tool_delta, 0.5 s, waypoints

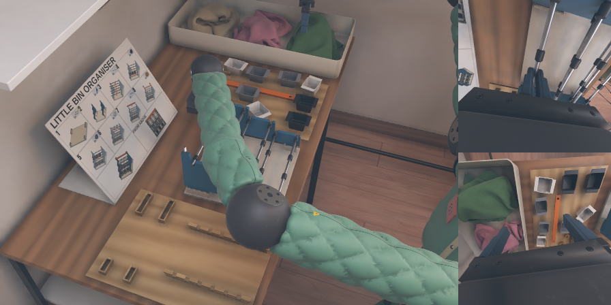R 243 846 1392, 0 100 0, -18 0 -98, 110. L -60 962 993, 0 100 0, 95 0 -31, 7. Camera 1105, 0 73 69, 100 0 0

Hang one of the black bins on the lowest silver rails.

R500500500500500500500 L500500499500500500515
